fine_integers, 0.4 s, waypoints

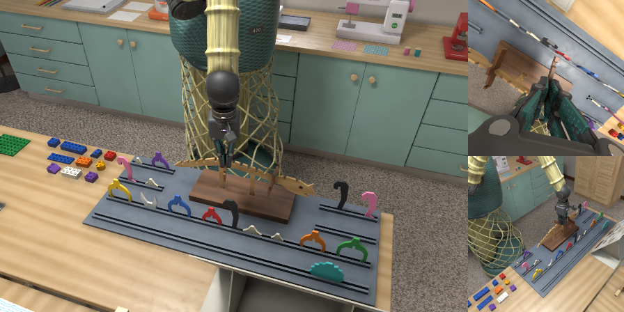R 663 -350 216, 0 1 -100, -50 -87 -1, 6. Base. Camera 1408 -691 935, -68 33 -66, 45 89 -1
66337,-34959,21620,-30265,8031,12,563,0,0,0

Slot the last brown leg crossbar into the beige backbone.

59730,-34772,20913,-28974,11867,38,1,-18,1,9
